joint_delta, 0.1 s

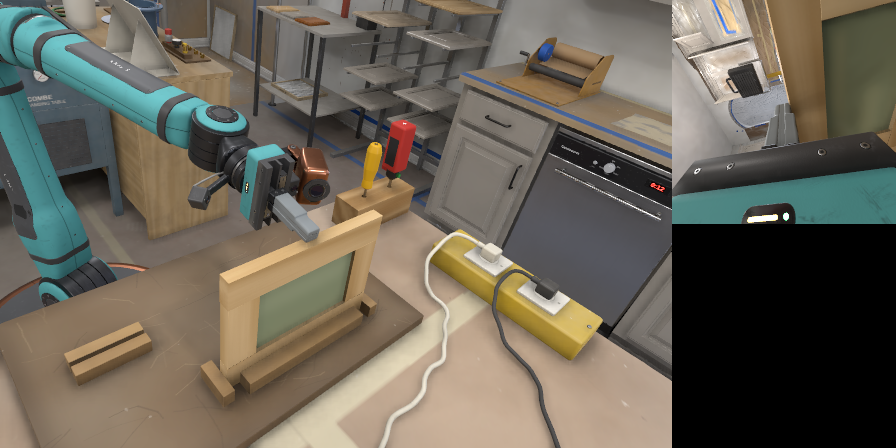R joints -28 -18 117 -90 22 4, 640 214 232, 98 10 -14, -14 -1 -99, 0. Camera 1015 -85 584, -60 56 -57, 59 79 15

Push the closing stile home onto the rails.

R499497493528501471501
